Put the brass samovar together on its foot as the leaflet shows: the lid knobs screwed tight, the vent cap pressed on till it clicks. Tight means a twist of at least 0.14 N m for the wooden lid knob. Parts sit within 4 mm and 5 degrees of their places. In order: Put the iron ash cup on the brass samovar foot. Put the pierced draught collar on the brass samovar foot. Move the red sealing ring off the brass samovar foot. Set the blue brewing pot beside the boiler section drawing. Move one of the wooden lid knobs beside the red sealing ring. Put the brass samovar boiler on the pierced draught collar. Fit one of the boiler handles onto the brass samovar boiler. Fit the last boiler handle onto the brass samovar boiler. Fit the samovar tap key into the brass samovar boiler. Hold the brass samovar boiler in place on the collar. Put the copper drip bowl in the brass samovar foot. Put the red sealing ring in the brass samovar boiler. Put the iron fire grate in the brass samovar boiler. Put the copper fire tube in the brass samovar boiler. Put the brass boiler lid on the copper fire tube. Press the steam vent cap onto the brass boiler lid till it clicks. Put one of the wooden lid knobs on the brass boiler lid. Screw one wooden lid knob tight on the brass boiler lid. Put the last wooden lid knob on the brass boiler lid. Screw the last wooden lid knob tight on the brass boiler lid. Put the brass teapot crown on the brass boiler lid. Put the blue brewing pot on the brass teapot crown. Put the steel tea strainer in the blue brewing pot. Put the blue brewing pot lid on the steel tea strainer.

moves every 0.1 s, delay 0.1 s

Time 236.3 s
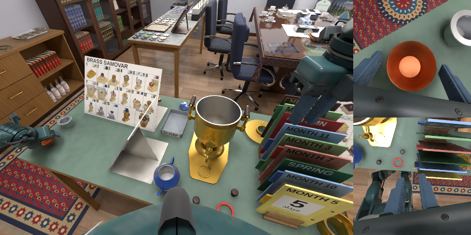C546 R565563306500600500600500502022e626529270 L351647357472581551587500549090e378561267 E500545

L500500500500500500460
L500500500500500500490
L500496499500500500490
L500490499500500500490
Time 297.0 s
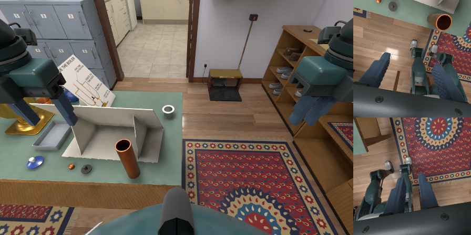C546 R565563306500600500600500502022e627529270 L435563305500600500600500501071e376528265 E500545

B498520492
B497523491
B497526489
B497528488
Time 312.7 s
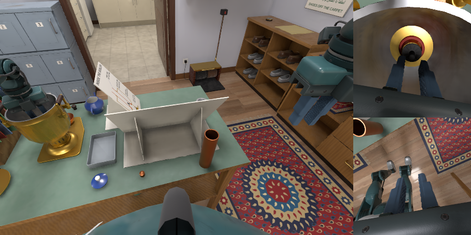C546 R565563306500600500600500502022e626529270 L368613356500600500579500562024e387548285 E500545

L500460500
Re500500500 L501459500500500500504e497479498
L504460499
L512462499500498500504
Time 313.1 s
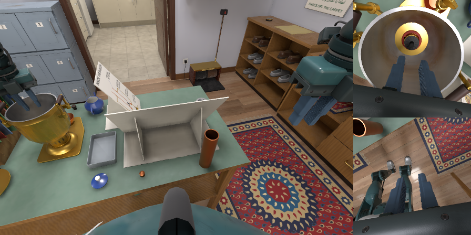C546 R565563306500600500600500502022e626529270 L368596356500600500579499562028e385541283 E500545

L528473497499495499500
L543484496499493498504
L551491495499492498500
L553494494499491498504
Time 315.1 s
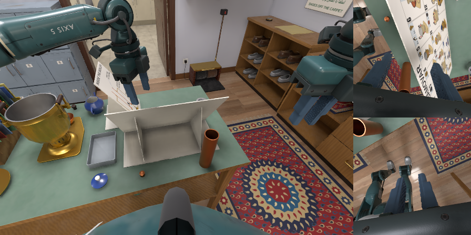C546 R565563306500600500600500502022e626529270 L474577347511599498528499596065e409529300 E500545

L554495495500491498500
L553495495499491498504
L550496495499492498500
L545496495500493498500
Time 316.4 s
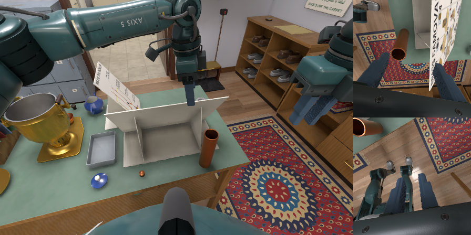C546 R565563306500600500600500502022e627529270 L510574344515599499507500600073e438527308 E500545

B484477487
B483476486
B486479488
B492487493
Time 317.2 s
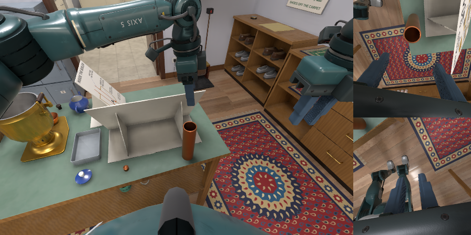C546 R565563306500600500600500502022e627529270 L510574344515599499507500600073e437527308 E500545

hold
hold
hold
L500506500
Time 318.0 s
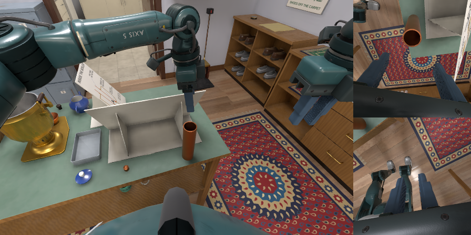C546 R565563306500600500600500502022e626529270 L510584344515599499507500600073e436532309 E500545

L500542500
L500532500
L500519500
L500509500
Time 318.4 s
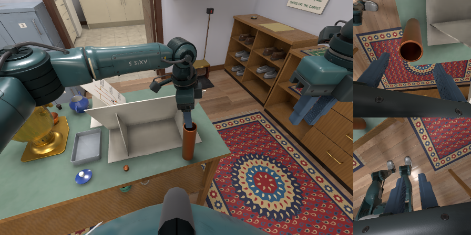C546 R565563306500600500600500502022e626529270 L510597344515599499507500600073e436538309 E500545

hold
hold
hold
L500504499
L501511498
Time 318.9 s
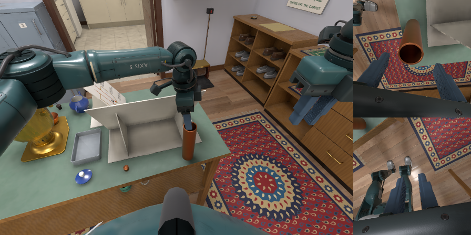C546 R565563306500600500600500502022e626529270 L510599344515599499507500600073e436539309 E500545

L501519497
L502524497
L503526498
L503524499
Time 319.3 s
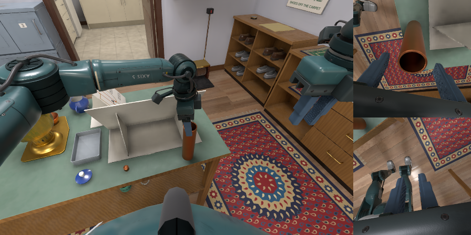C546 R565563306500600500600500502022e626529270 L510609343515599499507500600073e437544309 E500545

L503518500
L502513500
L501506500
hold
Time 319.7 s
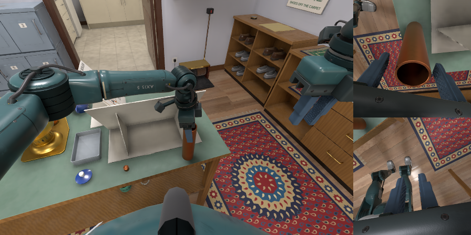C546 R565563306500600500600500502022e626529270 L511614343515599499507500600073e438548309 E500545

hold
L500500500500500500460
L500500500500500500460
L500500500500500500460
L500500500500500500460
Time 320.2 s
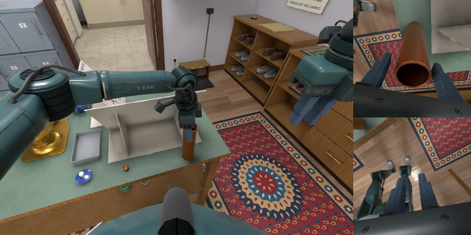C546 R565563306500600500600500502022e626529270 L511614343515599499507500600058e438547309 E500545

L500500500500500500460
L500500500500500500490
L500498500500500500490
L500494500500500500490
L500487500
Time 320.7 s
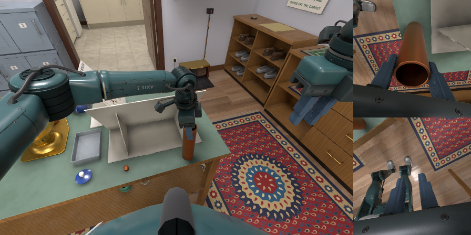C546 R565563306500600500600500502022e626529270 L511614343515599499507500600050e438548309 E500545

L500478500
L499472500
L499472500
L499476500
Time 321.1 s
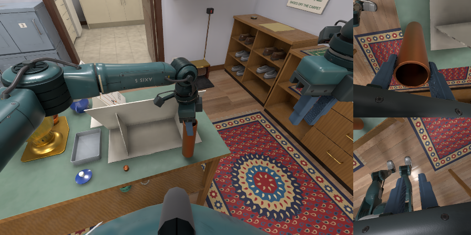C546 R565563306500600500600500502022e626529270 L511607343515599499507500600050e437544309 E500545

L500484500
L500490501
L500495500
hold
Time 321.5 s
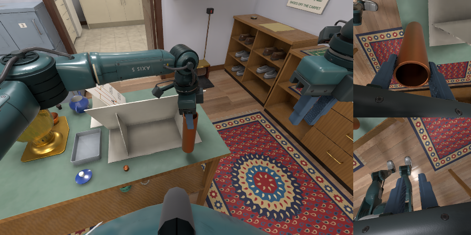C546 R565563306500600500600500502022e626529270 L511600343515599499507500600050e437540309 E500545

hold
hold
L496494500500499500500
L492487499
L485476498500498500500
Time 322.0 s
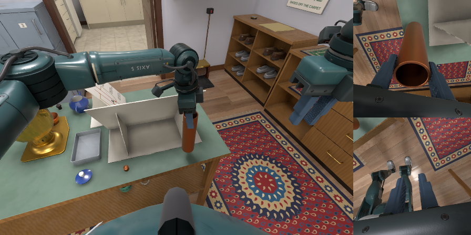C546 R565563306500600500600500502022e626529270 L510599343515599499507500600050e436540309 E500545

L478467498500497500500
L472460498500496500500
L470456497500496500500
L470456497500495500500
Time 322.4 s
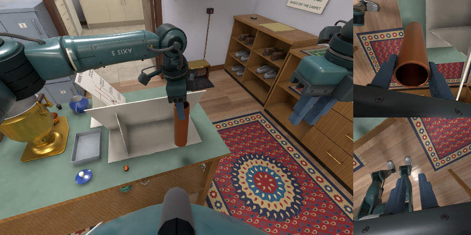C546 R565563306500600500600500502022e626529270 L502586342515599499503500600050e427533307 E500545

L470455497500495500500e476476489
L470455497500496500500
L470455497500496500500
L470455497500496500500
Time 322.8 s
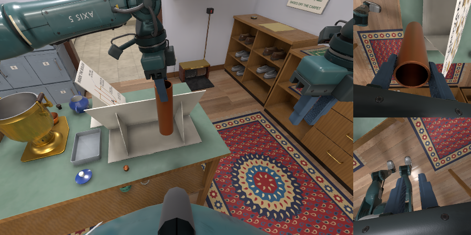C546 R565563306500600500600500502022e626529270 L489567340515599500496500600050e417524303 E500545

L469455497500496500500
L469455497500495500500
L469456497500495500500
L468457500501495500500
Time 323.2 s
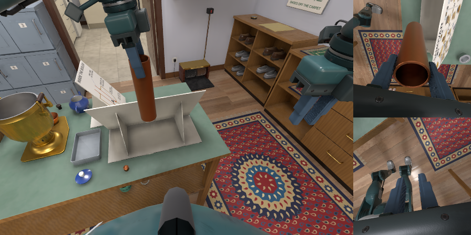C546 R565563306500600500600500502022e626529270 L476549339515599501490500599050e409517297 E500545

L465460503501495500500e488483486
L461468509500494500500e488481483
L457476515500494500500e490484485
L455487522500494500500e492488488
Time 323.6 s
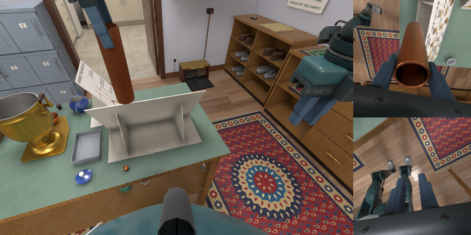C546 R565563306500600500600500502022e626529270 L458532341515599503481500598050e403508289 E500545

L455497527500493501500e495495493
L457505530501493501500e498502500
L459511531501493500500e500506504
L460514532500494500500
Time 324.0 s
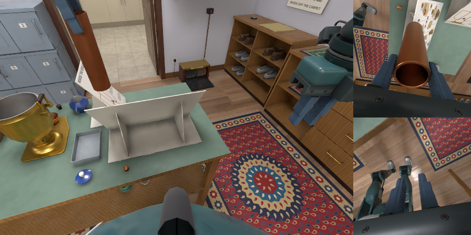C546 R565563306500600500600500502022e626529270 L439531352514599504472500596050e402508288 E500545

L460514532500494501500
L464513530500494501500
L469511527500495500500
L478508519500496500500
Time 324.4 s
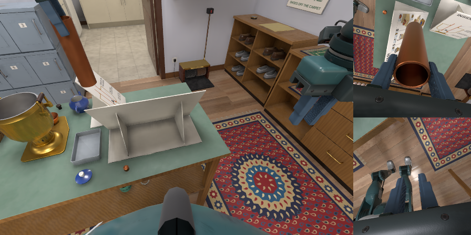C546 R565563306500600500600500502022e626529270 L423537365514599505463500593050e407511294 E500545

L486505512
L494502505501499501500
L499500501
hold
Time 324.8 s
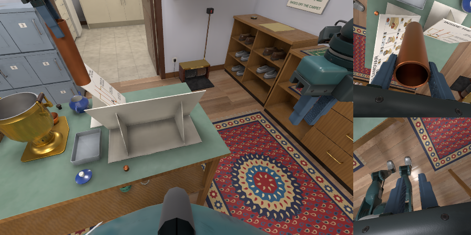C546 R565563306500600500600500502022e626529270 L417539369514599506460500592050e410512296 E500545

hold
hold
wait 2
L501498500
hold
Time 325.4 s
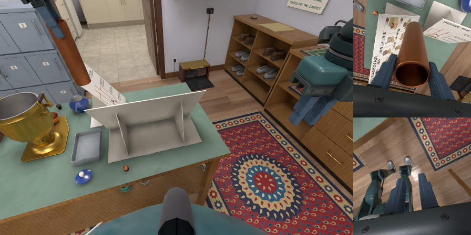C546 R565563306500600500600500502022e626529270 L417539369514599506460500592050e410512295 E500545

L501499500
hold
hold
L500498499 B502502504
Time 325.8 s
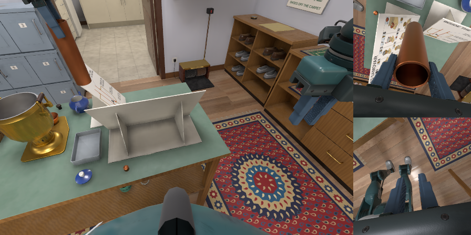C546 R565563306500600500600500502022e626529270 L418540369514599506460500592050e410512296 E500545

B508508514
B516516529
B523524543
B528530553
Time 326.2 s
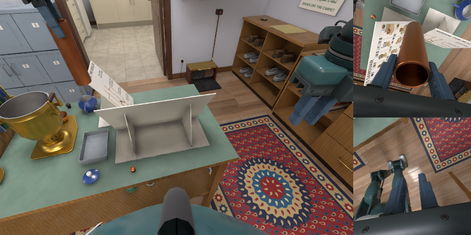C546 R564563306500600500600500502022e626529270 L417539369513599506460499592050e410512296 E500545

B531533558
B531533558
B527529553
B522524543
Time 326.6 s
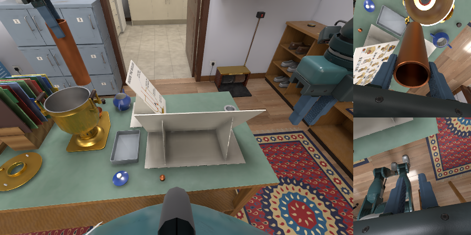C546 R565563306500600500600500502022e629529265 L417540369514599506460500592050e413512295 E500545

B516517531
B508508515
hold
hold
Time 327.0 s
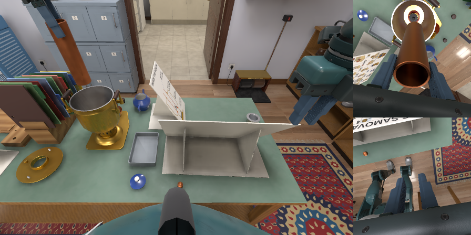C546 R565563306501600499600499502022e627529269 L418540369514599506460500592050e411512295 E500545

hold
hold
hold
hold
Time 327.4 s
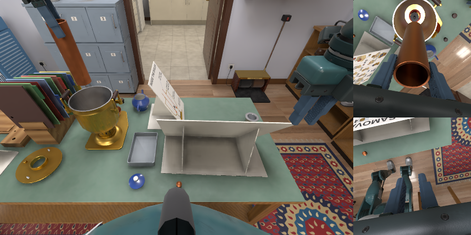C546 R565563306500600500600500502022e626529270 L418540369514599506460500592050e410512295 E500545

hold
L500504500
L500512500
L499525500
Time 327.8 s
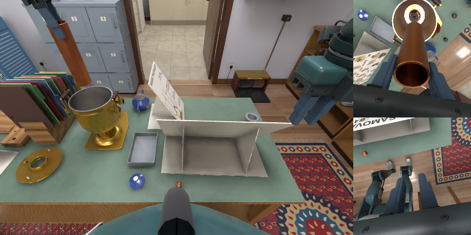C546 R565563306500600500600500502022e626529270 L417541369514599506460499592050e410512296 E500545

L499534500
L499537501
L500535500
L500534500
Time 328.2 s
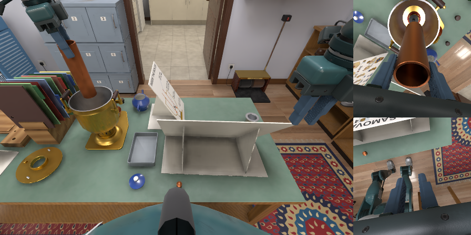C546 R565563306500600500600500502022e626529270 L417556370514599507460499592050e403518294 E500545

L500533499
L500533499
L500533500
L500532500
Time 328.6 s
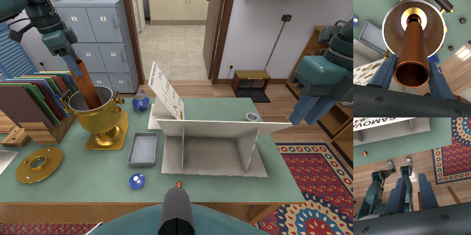C546 R565563306500600500600500502022e626529270 L417573370514599506460499592050e398527293 E500545

L500530499
L500524499
L500516499
L501506500
